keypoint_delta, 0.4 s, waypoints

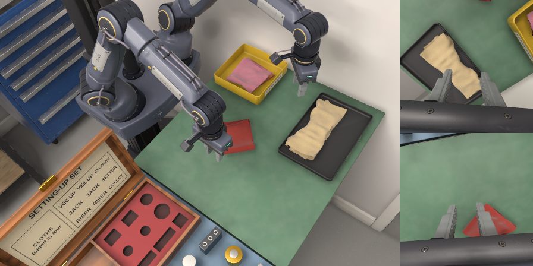R -53 928 541, 0 100 0, -73 0 68, 30. L 216 871 731, 0 100 0, -12 0 99, 43. Camera 1091, -9 83 55, 99 10 0

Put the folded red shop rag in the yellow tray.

R473481387512500519490500483 L500500500500500499500500499
